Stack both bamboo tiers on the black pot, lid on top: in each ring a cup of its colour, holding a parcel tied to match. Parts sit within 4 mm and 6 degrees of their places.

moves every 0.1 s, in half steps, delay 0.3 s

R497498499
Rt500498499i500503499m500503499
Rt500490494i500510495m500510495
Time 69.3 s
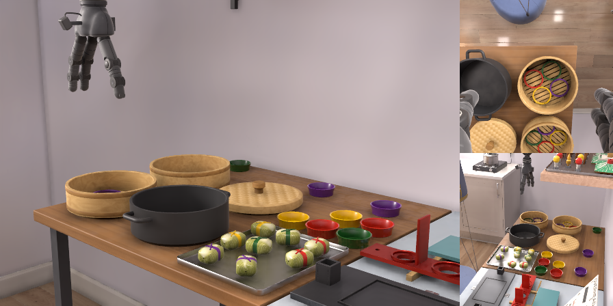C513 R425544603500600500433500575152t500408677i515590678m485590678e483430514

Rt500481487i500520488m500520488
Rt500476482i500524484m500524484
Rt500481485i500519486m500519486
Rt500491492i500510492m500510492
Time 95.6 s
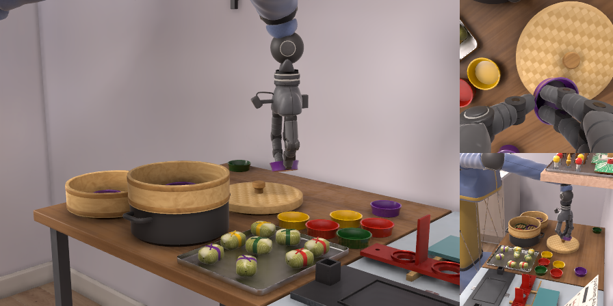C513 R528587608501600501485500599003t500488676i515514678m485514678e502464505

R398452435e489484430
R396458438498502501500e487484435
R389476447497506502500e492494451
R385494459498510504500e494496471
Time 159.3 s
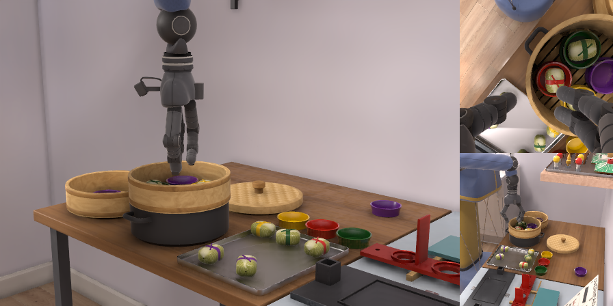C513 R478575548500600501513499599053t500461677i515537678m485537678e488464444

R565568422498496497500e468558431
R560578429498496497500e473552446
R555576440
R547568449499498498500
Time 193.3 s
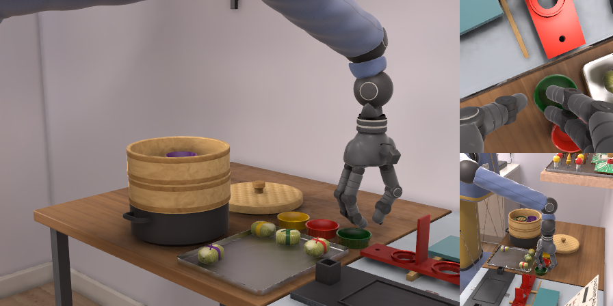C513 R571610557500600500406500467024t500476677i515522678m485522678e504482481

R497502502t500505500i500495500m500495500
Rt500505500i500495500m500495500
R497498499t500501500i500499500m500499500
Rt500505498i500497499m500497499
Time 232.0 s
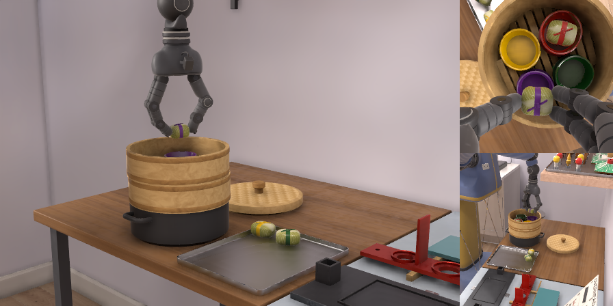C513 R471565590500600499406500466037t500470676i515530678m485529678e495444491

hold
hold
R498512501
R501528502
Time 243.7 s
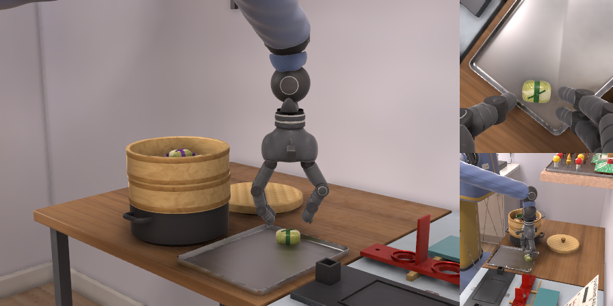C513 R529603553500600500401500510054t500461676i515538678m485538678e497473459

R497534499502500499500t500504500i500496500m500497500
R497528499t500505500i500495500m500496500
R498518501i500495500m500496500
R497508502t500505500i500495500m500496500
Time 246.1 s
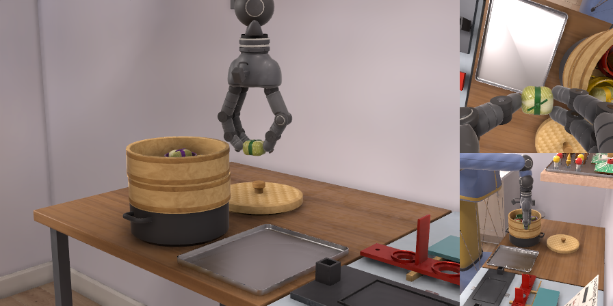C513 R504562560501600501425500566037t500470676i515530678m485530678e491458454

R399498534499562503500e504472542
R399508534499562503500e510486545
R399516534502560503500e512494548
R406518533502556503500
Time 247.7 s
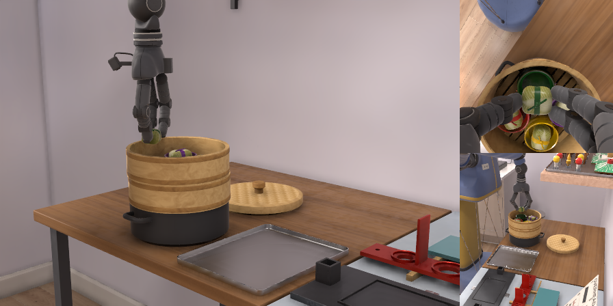C513 R458565576500600501518499598035t500471676i515528678m485528678e495447480

R497532499e508524502
R498518501500500500500t500505499i500496499m500498499
R497506499t500502500i500499500m500499500
Rt500499500i500501500m500501500
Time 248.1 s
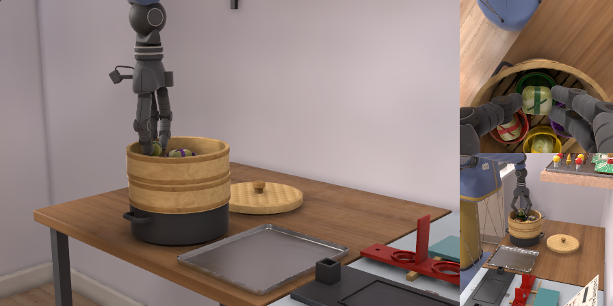C513 R458574576500600500518500598035t500471676i515528678m485528678e497451483

Rt500498500i500502500m500502500
Rt500497500i500503500m500504500
Rt500496500i500504500m500504500
Rt500494500i500505500m500505500
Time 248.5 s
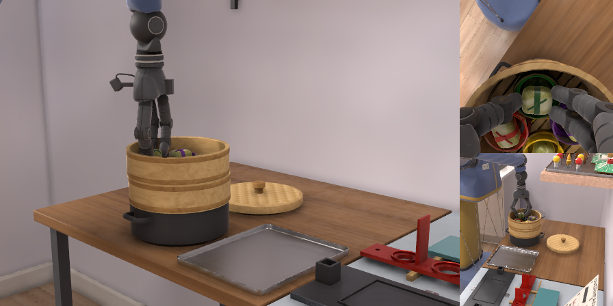C513 R458575576500600500518500598038t500469677i515530678m485529678e497452483

hold
hold
hold
hold
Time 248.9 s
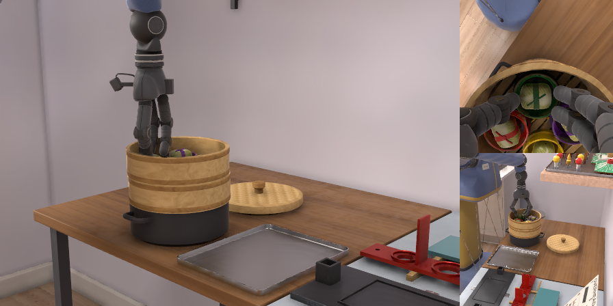C513 R458575576500600500518500598049t500463677i515535678m485534678e497452483

hold
R497486502
R497470502
R503452510500496500500
R514440520500492500500
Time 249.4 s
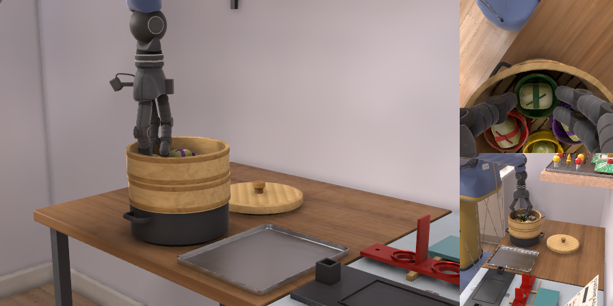C513 R458574576500600500518500598051t500462677i515536678m485535678e497451483

R535446544500484500500e489470513
R554458568500474500500t500505500i500495500m500496501e494474536
R568470583499470498500t500506500i500494500e499484554
R574482586499472498500m500495500e503492561
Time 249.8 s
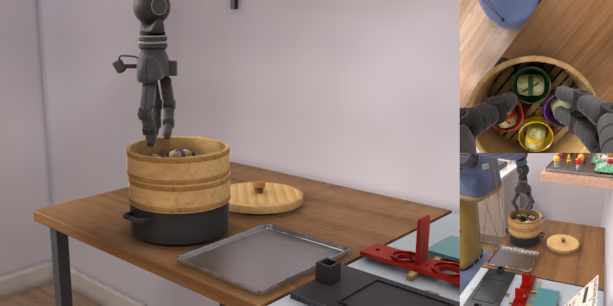C513 R462564581499600501511500599051t500462677i515536678m485535678e495445483

R576500585500474500500t500504499i500497499m500497499e507502566
R577516580502480499500t500501500i500499500e508512568
R575538572501490497500e511526566
R573556564501500497500e514540564
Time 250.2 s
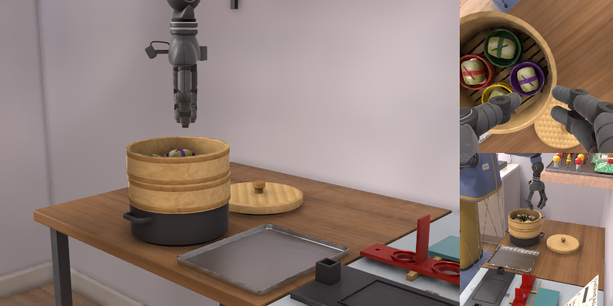C513 R479560600499600499489501599040t500468677i515530678m485530678e495442498

R569574554502512496500e518554554
R569582545502522496500e519560547
R568586541502528496500e516560546
R565582538502528496500
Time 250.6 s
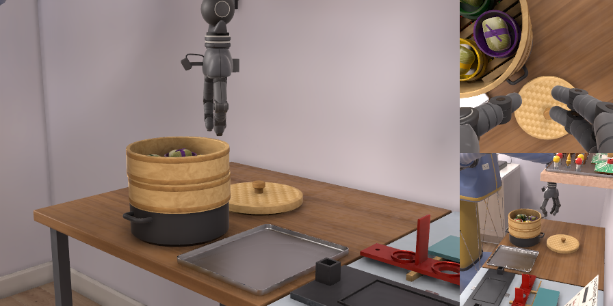C513 R496572614499600499488501599039t500468677i515530678m485530678e498449512

R559572533501526497500
R550560529501524497500
R533542520502518496500
R518524510503512498500
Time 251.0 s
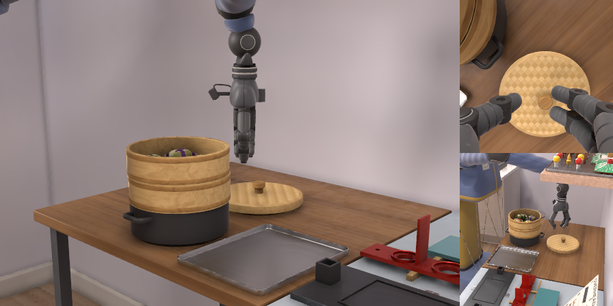C513 R511590623499600499508501600039t500468677i515530678m485530678e501462523

R507508503
hold
hold
R497508502499502498500
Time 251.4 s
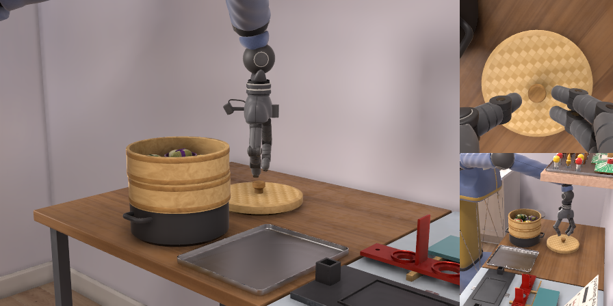C513 R517597625499600500518500598039t500468677i515530678m485530678e502467526

R498520501e500510512
R498532501
R498534501t500505500i500495500m500497501
R499530498t500506500i500494500m500496501
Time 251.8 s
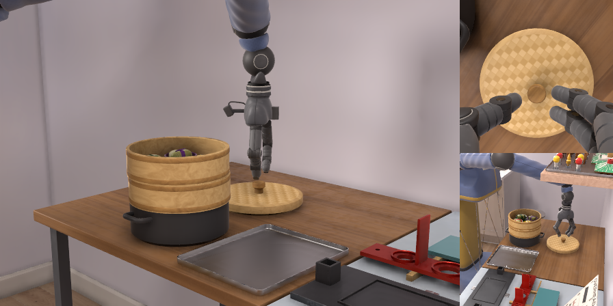C513 R517600626500600499519501598039t500468677i515530678m485530678e502468527

R499520498t500506500i500494500m500496501
R498510501t500506500i500494500m500494500
R497502502501500497500t500506500i500494500m500494500
Rt500500499i500494500m500494500
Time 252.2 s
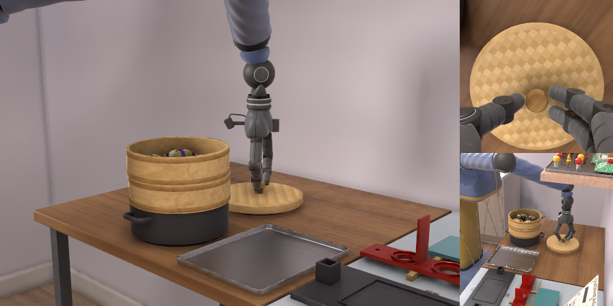C513 R517607626500600499519501598028t500474677i515524678m485526679e502472529

Rt500499499i500499499m500498499
Rt500511496i500492497m500493497
R499498498t500521493i500487495m500488495
Rt500527489i500481493m500483494
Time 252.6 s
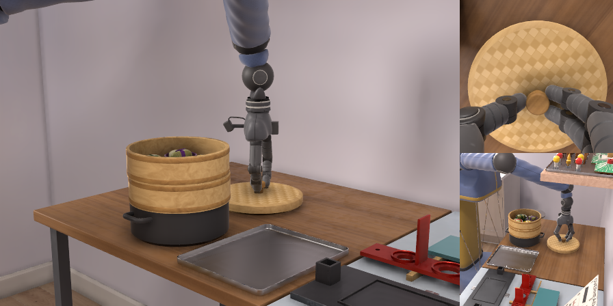C513 R517607626501600500519500598024t500474677i515521679m485521679e502473529

hold
R496488500m500483494
R496474500
R495448503t500523490i500480492m500482493
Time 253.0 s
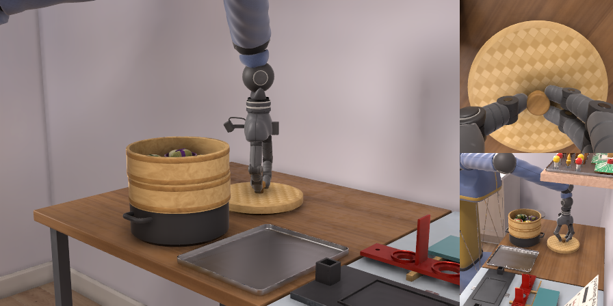C513 R517607626501600500519500598020t500479676i515520678m485521678e502473528

R490418503e492458495
R468406509500502500500e489450497
R435412520500506500500e488456507
R407428527498506501500e488466519
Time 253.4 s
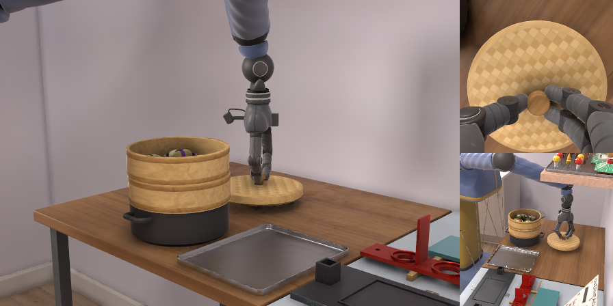C513 R517597626501600500519500598020t500479676i515520678m485521678e501467527

R392442534498506501500e489476528
R384450532498508501500e487478533
R382452528498508501500e485476534
R383442523500506500500e484470528
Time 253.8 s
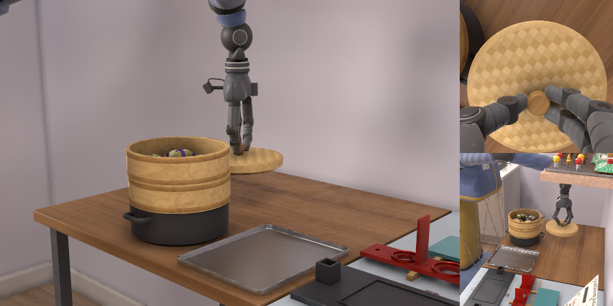C513 R495580632501600500524500597020t500479676i515520678m485521678e499457529

R390430514501504502500e483466522
R406422498499502503500e483460507
R431414478e486456485
R458424448499498503500e495462449
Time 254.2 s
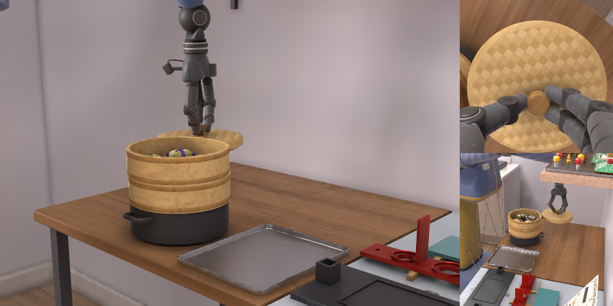C513 R471567636502600500528499596020t500479676i515520678m485521678e495450535

R482442411499496503500e505474411
R499466384498494501500e513492388
R510484376498494501500e514504378
R516496374498494501500e512514372
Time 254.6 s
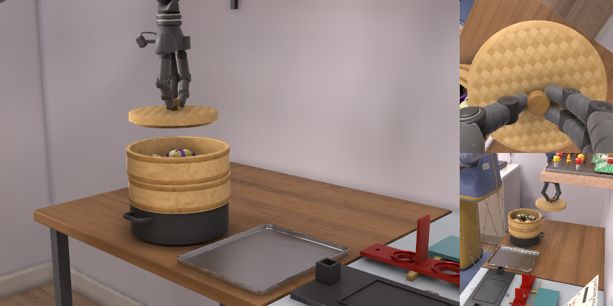C513 R464552622501600500526499597020t500479676i515520678m485521678e493440524

R519502375498494501500e508520368
R519504379498496501500e493504374
R517504388497496502500e474472385
R512502411498496501500e469468409
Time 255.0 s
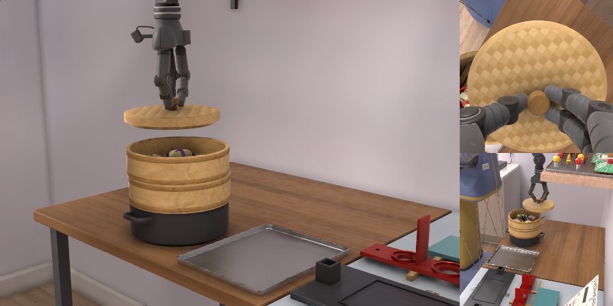C513 R468552594501600501521499598020t500479676i515520678m485521678e495442496

R506500443e481488437
R503500470497498499500
hold
R499498498
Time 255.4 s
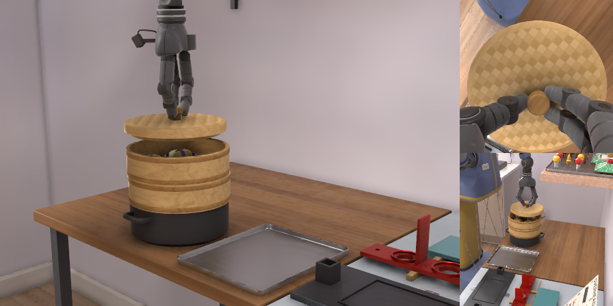C513 R470553578501600501519499598020t500479676i515520678m485521678e490437475

hold
hold
hold
R498506497503500501500
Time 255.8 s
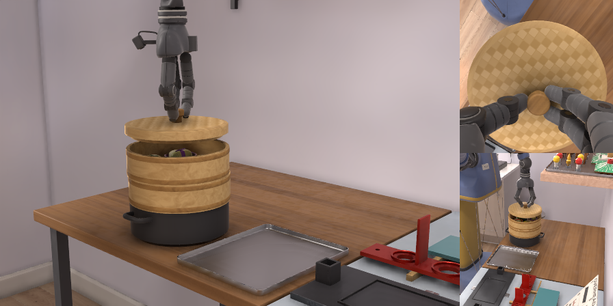C513 R471553576501600500519500598020t500479676i515520678m485521678e489437474

R500514496
R501520495503500501500
R499520498
R497516499
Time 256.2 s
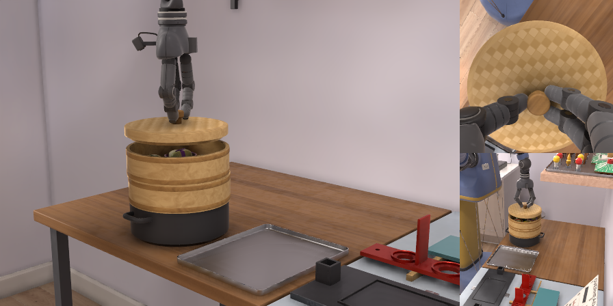C513 R471555575500600501519499598020t500479676i515520678m485521678e490439473

R496512500
R496510500
R497508499
hold
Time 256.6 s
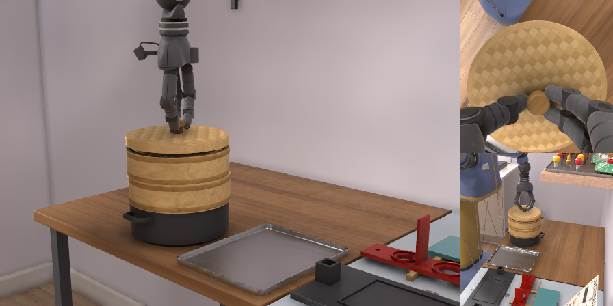C513 R471560575500600501519499598020t500479676i515520678m485521678e491442473

hold
hold
R497498502
Rt500517493i500485494m500486495
Rt500506498i500495498m500495498
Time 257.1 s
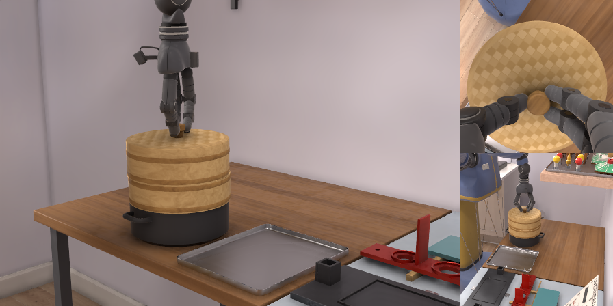C513 R471561575500600502519498598020t500479676i515520678m485521678e492443473

R498498501t500499500i500501500m500501500
Rt500498500i500502500m500502500
Rt500497500i500503500m500503500
Rt500496500i500504500m500504500
Rt500489500i500511500m500511500
Rt500492500i500509500m500509500
Rm500505500
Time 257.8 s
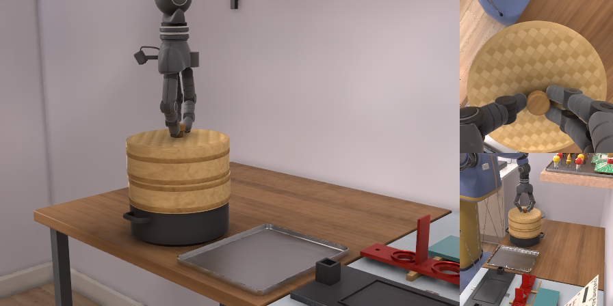C513 R472561575500600502519498598026t500475676i515524678m485524678e492443473

Ri500501500
R496496500t500496500i500504500m500504500
R496484500t500487500i500512500m500512500e495492491
R496466500t500480500i500520500m500520500e490482487
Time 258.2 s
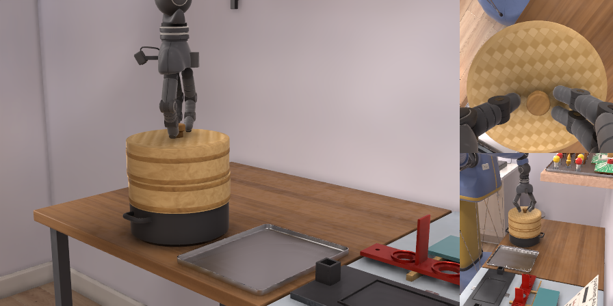C513 R472561575500600502519498598044t500466676i515533678m485532678e492443473

R493440497t500481500i500519500m500519500e483476480
R487422489e477470474
R472418477
R461426465498500501500
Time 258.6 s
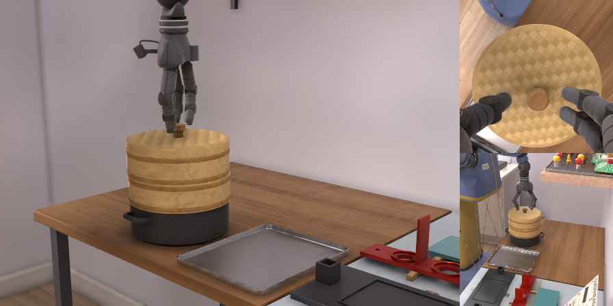C513 R471552575500600502519498598084t500446677i515553679m485552678e489439471

R466448467496500500500e472466468
R476470479e471458482
R487484494e483476491
Re496496493
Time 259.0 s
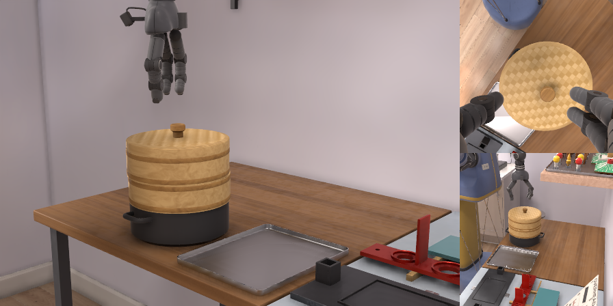C513 R465539568500600501518499598090t500443677i515555678m485555678e483431463

hold
R497498499
hold
hold
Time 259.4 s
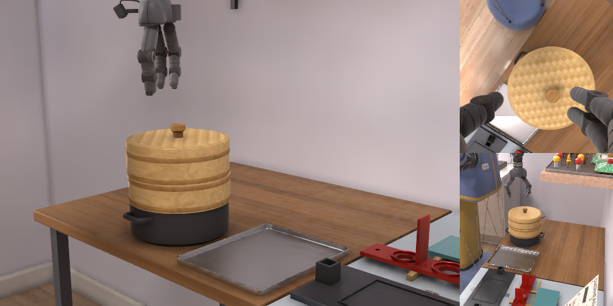C513 R464538568500600500519500598090t500443677i515556678m485555678e481427463

R496496500
R496496500
hold
R496498500
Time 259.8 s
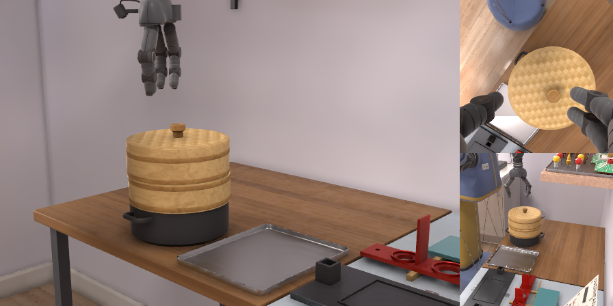C513 R464538567500600500519500598090t500443677i515556678m485555678e481427463

hold
hold
hold
hold
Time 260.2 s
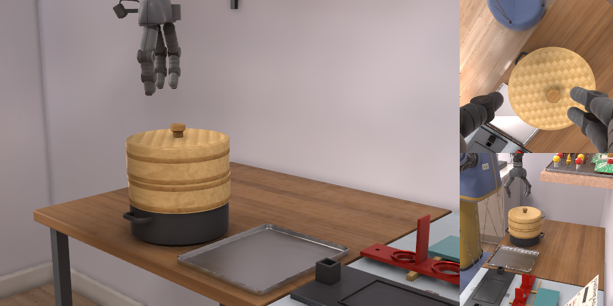C513 R463538567500600500519500598090t500443677i515556678m485555678e481427463

hold
